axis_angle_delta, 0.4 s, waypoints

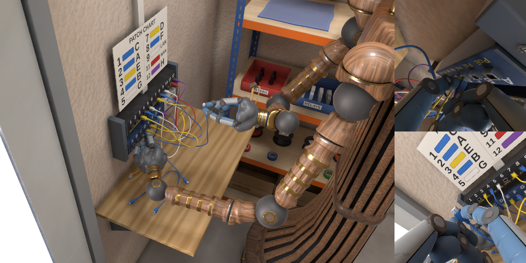R 536 219 449, 100 8 -3, -3 0 -100, 0, tips 0 21 147, 14 1 181, 0 -24 105, -14 1 181. L 794 221 212, 55 -83 1, 82 55 14, 0, tips 0 -21 146, 12 -4 181, 0 25 104, -14 -1 182. Base. Camera 266 1226 1254, 22 -72 -66, -94 -34 5

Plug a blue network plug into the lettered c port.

right position: 0.0 0.0 0.0; thumb: 0.0 0.4 -0.6; index: -1.2 0.0 -0.6; middle: 0.0 -0.1 0.7; ring: 1.3 0.0 -0.7
left position: 0.2 0.1 -0.2; rotation: 0.05 -1.00 0.05 1.9; thumb: 0.0 -0.5 -0.6; index: -1.3 0.5 -0.7; middle: 0.0 0.0 0.6; ring: 1.3 0.4 -0.7
base: 0.0 0.0 0.0
